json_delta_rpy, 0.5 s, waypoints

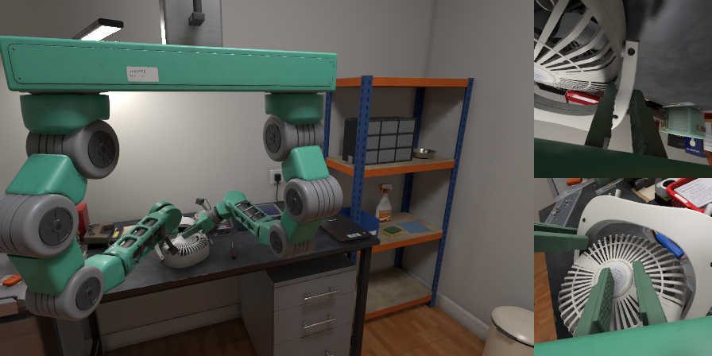R 443 10 87, 30 79 -54, 93 -36 -1, 26. L 415 115 73, 67 16 -73, -25 97 -2, 19. Base. Camera -688 100 623, 90 -35 -27, -36 -93 0

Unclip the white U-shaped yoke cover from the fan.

{"right": {"position": {"x": -4.0, "y": -1.0, "z": -10.8}, "rotation": {"roll": -1.2, "pitch": 0.4, "yaw": 0.1}}, "left": {"position": {"x": -4.5, "y": -1.8, "z": 8.1}, "rotation": {"roll": -0.5, "pitch": -0.3, "yaw": 0.0}, "grip": 0.10}}
